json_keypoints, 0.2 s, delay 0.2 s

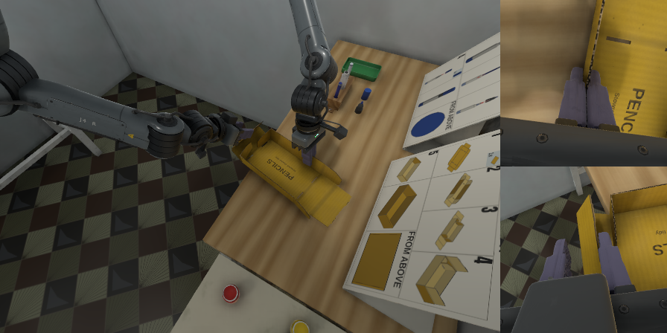R 245 -40 881, 17 74 -66, 97 -23 0, 33. L 457 -10 828, 22 -9 -97, -23 -97 4, 5. Base. Camera 530 -448 1445, -30 45 -84, 86 50 -4
{"right": {"points": [224.3, -128.6, 959.7, 219.2, -34.3, 881.0, 271.2, -46.6, 881.1]}, "left": {"points": [429.9, 1.5, 944.4, 453.7, -22.1, 828.5, 459.5, 2.5, 827.4]}, "base": [0.0, 0.0, 0.000]}

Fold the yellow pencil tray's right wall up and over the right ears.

{"right": {"points": [210.6, -121.0, 941.7, 213.9, -28.6, 863.1, 249.0, -36.9, 863.1]}, "left": {"points": [430.0, 1.7, 944.3, 454.5, -19.3, 828.2, 459.1, 0.2, 827.4]}, "base": [0.2, 0.1, 0.000]}
